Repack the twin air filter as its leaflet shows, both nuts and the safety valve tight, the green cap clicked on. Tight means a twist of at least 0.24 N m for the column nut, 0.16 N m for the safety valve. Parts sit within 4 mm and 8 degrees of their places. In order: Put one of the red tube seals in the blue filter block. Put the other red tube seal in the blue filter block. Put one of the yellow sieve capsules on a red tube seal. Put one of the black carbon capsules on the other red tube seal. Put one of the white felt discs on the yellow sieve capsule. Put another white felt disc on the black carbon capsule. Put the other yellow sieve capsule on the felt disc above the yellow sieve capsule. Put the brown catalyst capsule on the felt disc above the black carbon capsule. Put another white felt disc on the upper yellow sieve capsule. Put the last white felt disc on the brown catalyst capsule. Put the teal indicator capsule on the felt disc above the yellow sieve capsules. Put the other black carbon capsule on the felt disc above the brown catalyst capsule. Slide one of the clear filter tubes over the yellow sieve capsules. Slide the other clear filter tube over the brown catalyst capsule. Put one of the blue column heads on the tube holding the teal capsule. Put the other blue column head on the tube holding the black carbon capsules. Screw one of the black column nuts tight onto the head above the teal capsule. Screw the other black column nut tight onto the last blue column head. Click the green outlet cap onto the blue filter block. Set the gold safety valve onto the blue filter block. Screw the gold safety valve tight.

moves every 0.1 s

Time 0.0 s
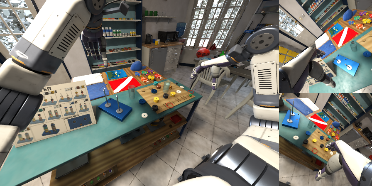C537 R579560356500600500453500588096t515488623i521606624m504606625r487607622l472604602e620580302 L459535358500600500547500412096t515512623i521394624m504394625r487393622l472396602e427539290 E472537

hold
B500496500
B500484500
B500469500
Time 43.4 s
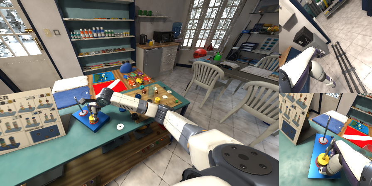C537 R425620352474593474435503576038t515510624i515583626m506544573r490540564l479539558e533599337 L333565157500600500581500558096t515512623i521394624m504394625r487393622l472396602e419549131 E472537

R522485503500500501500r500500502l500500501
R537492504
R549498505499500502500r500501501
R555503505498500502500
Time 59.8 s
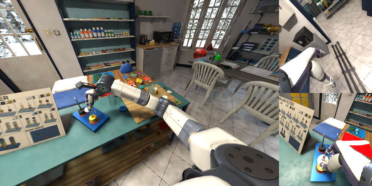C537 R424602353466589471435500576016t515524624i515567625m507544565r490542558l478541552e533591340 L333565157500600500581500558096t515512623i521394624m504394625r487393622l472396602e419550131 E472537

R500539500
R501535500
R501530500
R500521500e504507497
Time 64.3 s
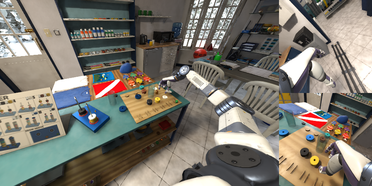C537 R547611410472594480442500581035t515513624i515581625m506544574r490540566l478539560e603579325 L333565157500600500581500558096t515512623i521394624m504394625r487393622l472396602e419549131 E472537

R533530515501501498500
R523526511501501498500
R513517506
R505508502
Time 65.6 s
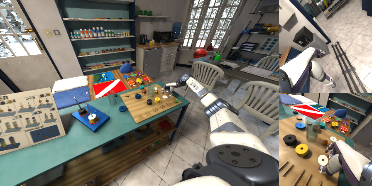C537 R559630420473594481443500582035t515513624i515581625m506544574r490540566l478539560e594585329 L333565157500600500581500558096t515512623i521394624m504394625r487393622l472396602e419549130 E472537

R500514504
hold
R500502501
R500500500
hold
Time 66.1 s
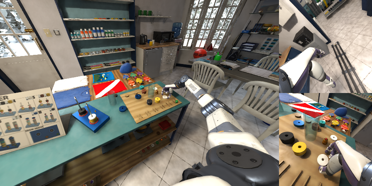C537 R559634421473595482443500582035t515513624i515581625m506544574r490540566l478539560e592586330 L333565157500600500581500558096t515512623i521394624m504394625r487393622l472396602e419549131 E472537

hold
Rt500512500i500488500
hold
Rt500511500i500488500
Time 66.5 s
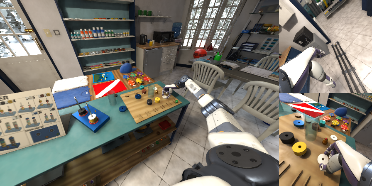C537 R559634421473595482443500582022t515521624i515572626m506544574r490540566l478539560e592586330 L333565157500600500581500558096t515512623i521394624m504394625r487393622l472396602e419549131 E472537

Rt501500500i500497500
Rt500505499i500493498m500500499r500500499l501500499
Rt500509498i501489497m500500497r500500497l501500497
Rt500510498i501490498
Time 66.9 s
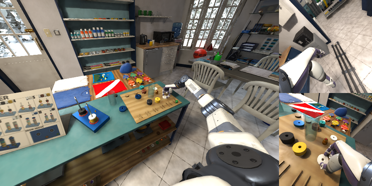C537 R559634421473595482443500582016t515524624i515567625m506544572r490540564l479539558e592586330 L333565157500600500581500558096t515512623i521394624m504394625r487393622l472396602e419550131 E472537

Rt500509498i501490498m500500497r500500497l500500497
Rt501510498i502489498m500500497r500500497
Rt501512497i502488497m500500497r500500497l501501498
R499495500t501513497i502487496m500500497r500500497l501501498
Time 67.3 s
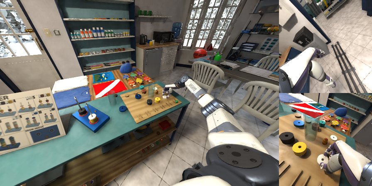C537 R559634421473595482443500582016t515524624i516567625m506544569r490540561l479540555e592586330 L333565157500600500581500558096t515512623i521394624m504394625r487393622l472396602e419549131 E472537

R499483500
R497467500t501511498i501489497m500500497r500501497l500500498e508485500
R495454498t500506499i500494499m500500497l500500498
R493447497t500505499i500496499l500501498
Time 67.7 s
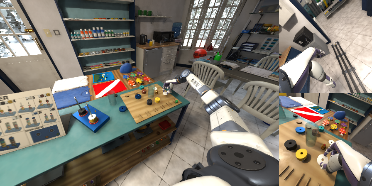C537 R558620420473595482444500583016t515524624i515566625m506544565r490541558l479540552e595582330 L333565157500600500581500558096t515512623i521394624m504394625r487393622l472396602e419550131 E472537

R491444497m500501499r499502499
R487443496501500500500l500501500
R482445494r500501500
R474451491i501494499
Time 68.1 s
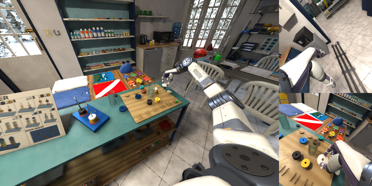C537 R552597418473595483444499583016t515524624i515567625m506545564r490542557l478542552e596575331 L333565157500600500581500558096t515512623i521394624m504394625r487393622l472396602e419550131 E472537

R464459488t501507498i501493498
R455470485501500500500t501508498i501492498m500500499r500500499l500500499
R449479483t501510498i501490497e495497504
R446488482t501512498i501489497r500501499
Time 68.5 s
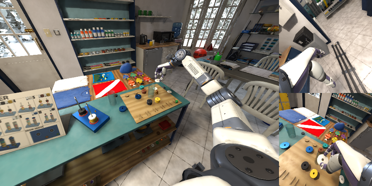C537 R533585412474595484444498583016t515524624i515566625m506545563r490542557l478542551e594572333 L333565157500600500581500558096t515512623i521394624m504394625r487393622l472396602e419549131 E472537

R445494482500500501500t501513497i501487496m500500499
R445498482
R444500482501500501500
R444500482t501509498i502492498
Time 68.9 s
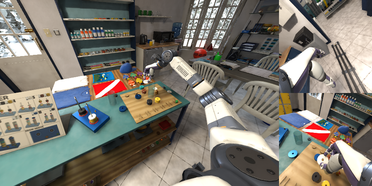C537 R510584405473595485444497583016t515524624i515566625m506545563r490543556l478542551e588574336 L333565157500600500581500558096t515512623i521394624m504394625r487393622l472396602e419549131 E472537

R444500481t500507498i501493498
R444500481t500505499i501496499m500500501
R444501481r500499501l501500501e471501512
R444501482501500500500m500500502
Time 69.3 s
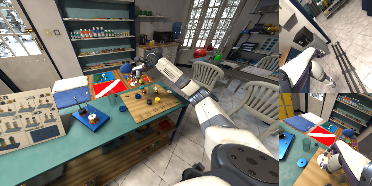C537 R487584397473595485444497583016t515524624i515567625m506545564r490543557l478542552e577576341 L333565157500600500581500558096t515512623i521394624m504394625r487393622l472396602e419549131 E472537

R444500482
R444500481501500501500
R445500481
R445501481
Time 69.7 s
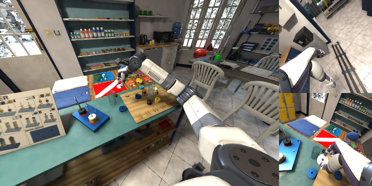C537 R464585389472595486444496583016t515524624i515567625m506545565r490542557l479542552e562577345 L333565157500600500581500558096t515512623i521394624m504394625r487393622l472396602e419549131 E472537

R445500482501500500500
R444500482
R445500481e456495501
R444501481501500501500e454494499
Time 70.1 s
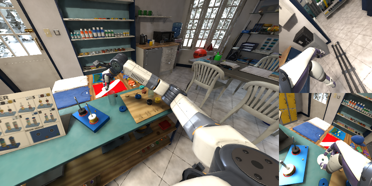C537 R442585382472595487444495583016t515524624i515567625m506545565r490542557l479542552e543576346 L333565157500600499581500558096t515512623i521394624m504394625r487393622l472396602e419550131 E472537

R445501482e456494496
R445501482e453491494
R445501481501500500500e452490491
R445502481t501506499i501494499
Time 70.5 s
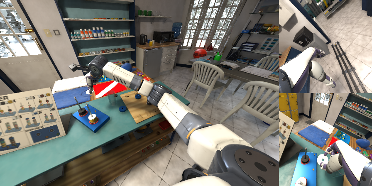C537 R419585374472595487444494582016t515524624i515567625m506545565r490542557l479542552e524572344 L333565157500600500581500558096t515512623i521394624m504394625r487393622l472396602e419549131 E472537

R445503482t501508498i501492498m500500499
R451504484501501501500t501509498i501491498r499501499l500500499
R462504487t501511497i501489497
R476503491t501512497i501488497m500500499
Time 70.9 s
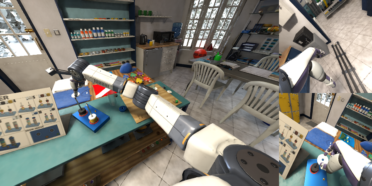C537 R400587368472595488444494583016t515524624i515567625m506545564r490543557l478542551e507569337 L333565157500600500581500558096t515512623i521394624m504394625r487393622l472396602e419549131 E472537

R490501496t501511498i501489497r500500499
R498500500t501506499i501494499
R500500501500500500500t500504499i501495499
Rm500500501r500500501l500500501
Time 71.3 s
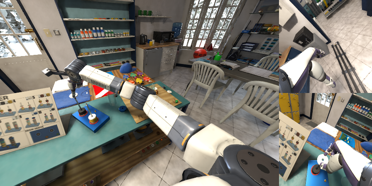C537 R399587368472595488444493583016t515524624i515567625m506545563r490543556l478541551e504569336 L333565157500600500581500558096t515512623i521394624m504394625r487393622l472396602e419549131 E472537

hold
Rm500500502
R501502501497500499500
R501504502495500498500
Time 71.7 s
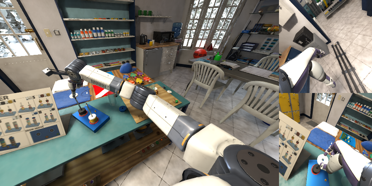C537 R399587368473595486444496583016t515524624i515567625m506545565r490543557l478542552e504569336 L333565157500600500581500558096t515512623i521394624m504394625r487393622l472396602e419549131 E472537

R500506501496500499500
R499509500498500499500
R500515501499500500500
R500521501
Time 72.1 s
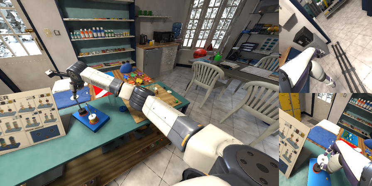C537 R399591368474595483444499583016t515524624i515567625m506545565r490543557l478542552e503570335 L333565157500600500581500558096t515512623i521394624m504394625r487393622l472396602e419550131 E472537

R501529501
R500536500
R500539500e504518499
R500539499t500506499i500495499r500499501l501499501
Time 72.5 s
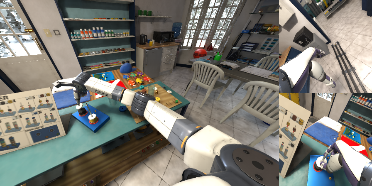C537 R399607368473595483444499583011t515528623i516563624m506545565r490543557l478541552e504577334 L333565157500600500581500558096t515512623i521394624m504394625r487393622l472396602e419549131 E472537

R500534499t500505499i500496499
R500529500t500500501i500500501m500499509r500498509l501498507
R500516500t500500501
R500506500t500500501l500499505
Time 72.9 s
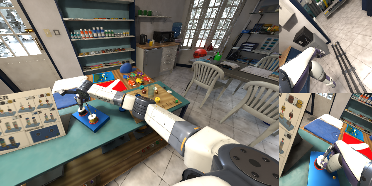C537 R399616368473595483444499583008t515529624i516562625m506543572r490540565l479539558e505583333 L333565157500600500581500558096t515512623i521394624m504394625r487393622l472396602e419549131 E472537

Rt500502500i500498499r500500501
R500500500t500497500i499504500
Rt500485500i499517500
Rt500481501i499521501
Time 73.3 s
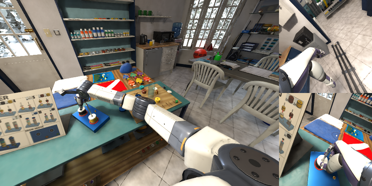C537 R399616368473595483444499583021t515522624i515573625m506544574r490540566l478539559e505583333 L333565157500600500581500558096t515512623i521394624m504394625r487393622l472396602e419549131 E472537

hold
Rt500493500i500506500
hold
hold
hold
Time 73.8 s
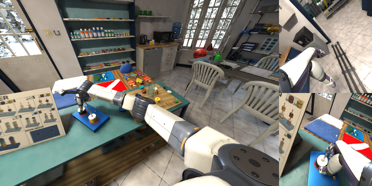C537 R399616368473595483444499583037t515511624i515583625m506544574r490540566l478539559e505583333 L333565157500600500581500558096t515512623i521394624m504394625r487393622l472396602e419549131 E472537

hold
R503494500
R507486501
R520485505499501501500
R537491509499502502500
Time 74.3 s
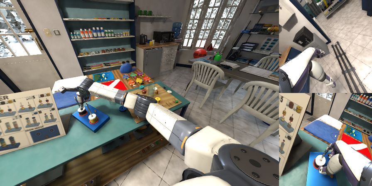C537 R402612368473595483444499583037t515511624i515583625m506544574r490540566l478539559e509583335 L333565157500600500581500558096t515512623i521394624m504394625r487393622l472396602e419549131 E472537

R550498513499503502500
R554501514499503502500
R556504513498502501500e555510512
R556504512498501501500
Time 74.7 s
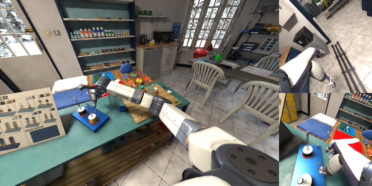C537 R420612373469594483448498585037t515511624i515583625m506544574r490540566l478539559e530588341 L333565157500600500582500558096t515512623i521394624m504394625r487393622l472396602e419550130 E472537

R556504513499501501500
R557505514499502501500
R557505514499502501500
R556504514498502501500
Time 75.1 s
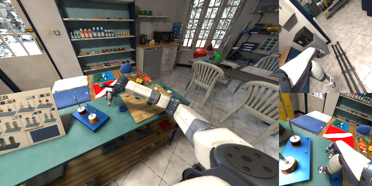C537 R446613379467593483450498587037t515511624i515583625m506544574r490540566l478539559e552591342 L333565157500600500582500558096t515512623i521394624m504394625r487393622l472396602e419549131 E472537

R556504513498502501500e551498494
R556504513499502501500
R555504513499502502500
R556504513499502502500
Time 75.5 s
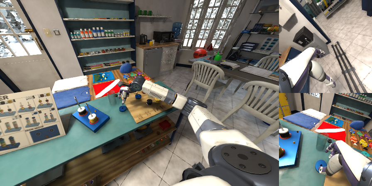C537 R469615385465592483453499588037t515511624i515583625m506544574r490540566l478539559e572590338 L333565157500600500581500558096t515512623i521394624m504394625r487393622l472396602e419549131 E472537

R556504513498502501500
R555504513498502501500
R556504514499502501500
R556505513499502502500
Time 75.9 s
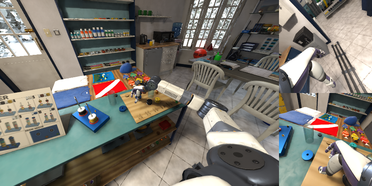C537 R489616389463591482455499589037t515511624i515583625m506544574r490540566l478539559e590587331 L333565157500600500581500558096t515512623i521394624m504394625r487393622l472396602e419549131 E472537

R556505513499502502500e536483481
R556505514499502501500
R556504514499503501500
R555504513499502502500
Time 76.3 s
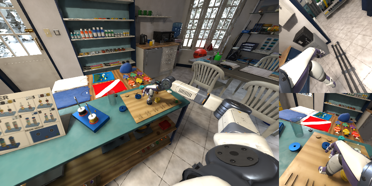C537 R515618396460590482459499591037t515511624i515583625m506544574r490540566l478539559e603581324 L333565157500600500581500558096t515512623i521394624m504394625r487393622l472396602e419549131 E472537

R556504513499502502500
R555504513499502501500
R545504511499502501500
R534503508499502501500
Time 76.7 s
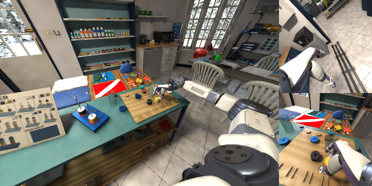C537 R536620401457589482461500592037t515511624i515583625m506544574r490540566l478539559e611575317 L333565157500600500581500558096t515512623i521394624m504394625r487393622l472396602e419549131 E472537

R520502505
hold
hold
hold
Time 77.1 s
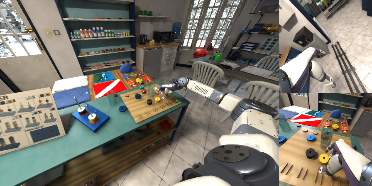C537 R542620402456588482462500593037t515511624i515583625m506544574r490540566l478539559e612574316 L333565157500600500581500558096t515512623i521394624m504394625r487393622l472396602e419549131 E472537

R497509507
R494519513
R494522512
R497520508
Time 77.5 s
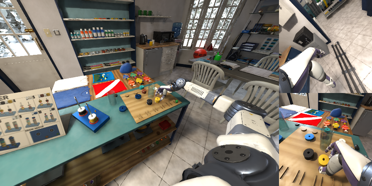C537 R540626405456588482462500593037t515511624i515583625m506544574r490540566l478539559e608579319 L333565157500600500581500558096t515512623i521394624m504394625r487393622l472396602e419549130 E472537

R499516504
R499514501
R500508500
R500504500
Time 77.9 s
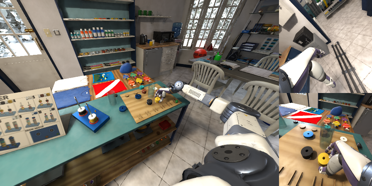C537 R540632407457588482462500593037t515511624i515583625m506544574r490540566l478539559e607582320 L333565157500600500581500558096t515512623i521394624m504394625r487393622l472396602e419549131 E472537

hold
hold
hold
Rt500512500i500488500
hold
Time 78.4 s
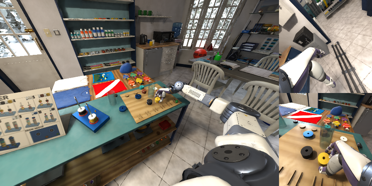C537 R540632407457588482462500593036t515512624i515582625m506544574r490540566l478539559e607582320 L333565157500600500581500558096t515512623i521394624m504394625r487393622l472396602e419549131 E472537

Rt500507500i500492500
Rt501503499i501496499
Rt501509498i502491498m500500497r500500497l501501498
Rt501514497i502487497
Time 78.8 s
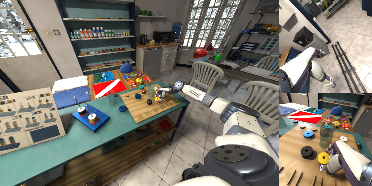C537 R540632407457588482462500593025t515519624i516574625m506544572r490540564l479539558e607582320 L333565157500600500581500558096t515512623i521394624m504394625r487393622l472396602e419549131 E472537

Rm500500497r500500497l501500497
Rt501515498i501486498m500500497r500500497l500500498
Rm500500497l500500498
Rm500500497r500500497l500500498
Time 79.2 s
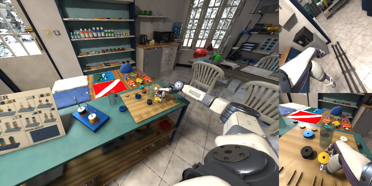C537 R540632407457588482462500593024t515520624i515575626m506544568r490540561l479540555e607582320 L333565157500600500581500558096t515512623i521394624m504394625r487393622l472396602e419549131 E472537

R500493500
R499482500i501485497m500500497r500501497l500501498
R498469500
R496458498t501514497m500500497r500501498l500501498
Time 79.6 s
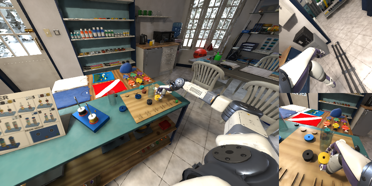C537 R539623406457588482462500593024t515520624i515574626m506544565r490541558l478541553e607580320 L333565157500600500581500558096t515512623i521394624m504394625r487393622l472396602e419549131 E472537

R494449497e504481502
R491445496
R489446495499500499500m500501499r500501499l500501499
R484446493
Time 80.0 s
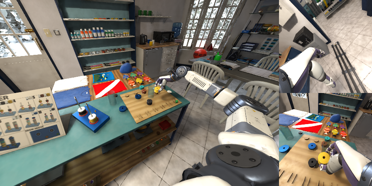C537 R535601405457589482462501593024t515520624i515574625m506544563r490542557l478541551e608574321 L333565157500600500581500558096t515512623i521394624m504394625r487393622l472396602e419549131 E472537

R477451490
R468458485t500514497r499501499
R461468481
R454477479499499500500
